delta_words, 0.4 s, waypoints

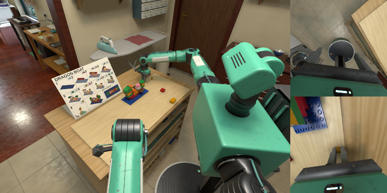R 7 763 1120, 0 100 0, -78 0 63, 14. L -34 539 242, 0 100 0, 0 0 100, 110. Base. Camera 792, 2 65 76, 100 -3 0

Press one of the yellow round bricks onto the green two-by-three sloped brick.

R left 4 up 41 near 10 close 14 L right 0 tipaway 0
